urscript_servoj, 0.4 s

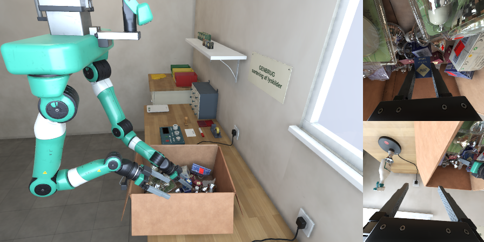R joints -15 -26 133 -15 -54 17, 325 -165 272, 82 1 -57, -1 100 0, 80. L joints -28 15 52 -40 -35 59, 444 60 80, 69 4 -73, -6 100 0, 35. Torso joints 486. Base. Camera 330 -846 929, 6 89 -46, 100 -6 2
servoj([-0.2558, -0.4617, 2.3247, -0.2539, -0.9340, 0.2999]) # right
rq_move(0) # right
servoj([-0.4954, 0.2637, 0.9062, -0.6904, -0.6062, 1.0231]) # left
rq_move(144) # left
set_torso([0.486])
set_base([0.000, 0.000, 0.0000])

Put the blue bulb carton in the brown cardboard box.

servoj([-0.2555, -0.4615, 2.3248, -0.2530, -0.9342, 0.2991]) # right
servoj([-0.4954, 0.2646, 0.9021, -0.6916, -0.6038, 1.0252]) # left
rq_move(103) # left
